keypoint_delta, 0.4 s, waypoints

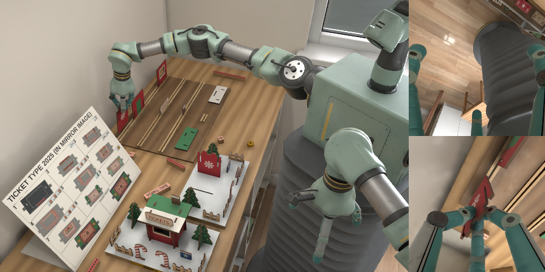R -307 923 1177, -13 99 4, 94 13 -33, 0, tips 0 -9 146, 5 4 146, -4 4 146. L 267 736 514, 0 100 0, -65 0 76, 142, tips 0 82 147, 71 -41 147, -71 -41 147. Base. Camera 1053, 0 67 74, 100 0 0

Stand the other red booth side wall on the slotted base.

R551422439455496487552506492t500533475i465478461m536477459 L501500500 B500500500
